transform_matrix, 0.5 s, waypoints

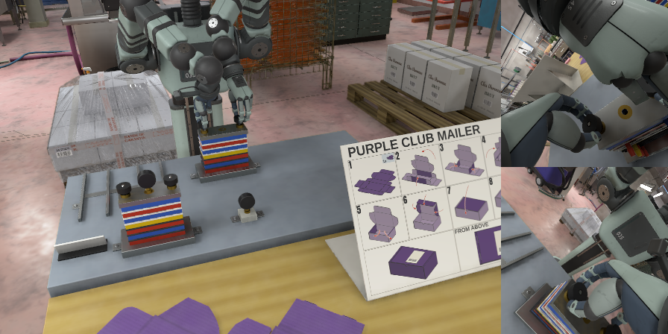R 420 -53 172, 0 0 -100, -100 -2 0, 28, tips 12 18 105, 20 57 106, 6 58 106, -9 34 55. L 421 56 172, 0 0 -100, -97 -24 0, 24, tips 13 -20 104, 20 -57 105, 5 -56 105, -8 -36 47. Base. Camera 1526 -210 648, -84 22 -49, 28 96 -4
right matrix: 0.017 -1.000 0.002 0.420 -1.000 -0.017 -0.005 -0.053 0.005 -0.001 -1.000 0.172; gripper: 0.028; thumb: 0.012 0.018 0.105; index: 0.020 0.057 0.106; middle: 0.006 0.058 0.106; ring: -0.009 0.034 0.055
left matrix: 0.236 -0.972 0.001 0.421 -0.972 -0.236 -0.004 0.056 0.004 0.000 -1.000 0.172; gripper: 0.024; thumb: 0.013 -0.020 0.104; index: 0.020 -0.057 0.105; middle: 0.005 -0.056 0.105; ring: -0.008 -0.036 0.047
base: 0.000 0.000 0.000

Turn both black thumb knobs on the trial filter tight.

right matrix: -0.892 -0.452 0.002 0.422 -0.452 0.892 0.000 -0.054 -0.001 -0.001 -1.000 0.172; gripper: 0.010; thumb: 0.015 0.037 0.101; index: 0.019 0.050 0.104; middle: 0.005 0.051 0.103; ring: -0.009 0.034 0.051
left matrix: -0.509 -0.861 -0.003 0.421 -0.861 0.509 0.000 0.054 0.002 0.002 -1.000 0.170; gripper: 0.010; thumb: 0.015 -0.036 0.100; index: 0.019 -0.048 0.103; middle: 0.005 -0.050 0.103; ring: -0.008 -0.035 0.047
